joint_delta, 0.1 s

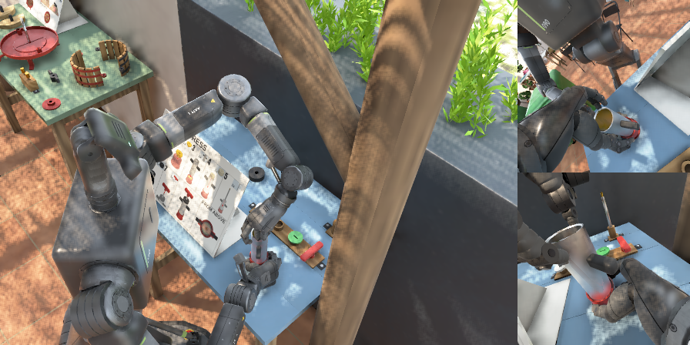R joints 30 23 -71 103 24 -30 81, 349 137 29, -22 79 -58, 97 26 -1, 52, tips 14 15 124, 24 81 126, 7 82 125, -10 43 56, -22 41 51. L joints 101 39 -114 99 135 -77 -103, 348 142 158, 0 0 -100, 87 50 0, 60, tips 15 -9 124, 24 -84 126, 6 -84 125, -10 -41 66, -21 -39 59. Torso joints 381. Base. Camera 298 -715 1352, 3 68 -74, 100 -3 2

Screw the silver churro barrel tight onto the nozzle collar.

R499500500500499501500485t502536489i498482497m499481496r500500500l500500500 L500500500501499500500497t500497500i499503500m500502500r500500499l500500500 B500500500
